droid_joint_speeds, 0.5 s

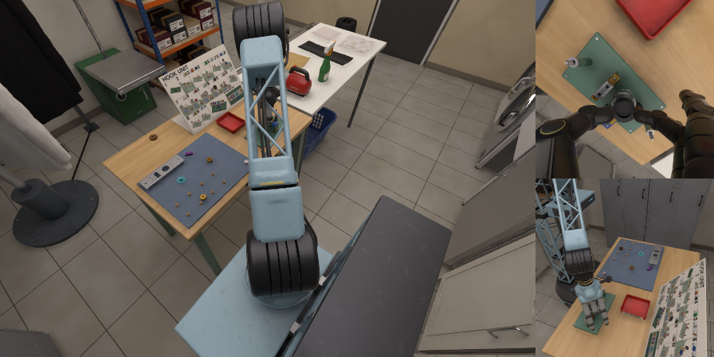R joints 46 54 -8 77 9 50 -9, 566 -627 74, 0 1 -100, 67 -75 -1, 29, tips 0 -28 158, 30 97 176, 0 23 160, -30 95 176. Torso joints 579. Base. Camera -16 144 863, 36 -47 -81, -80 -60 0

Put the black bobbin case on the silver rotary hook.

[0.01, 0.01, 0.01, 0.00, 0.01, 0.00, -0.01, 0.91, 0.000, 0.000, 0.000, 0.000, 0.000, 0.000, 0.000, 0.000, 0.000, 0.000, 0.000, 0.000, 0.000, 0.000, 0.000, 0.000]
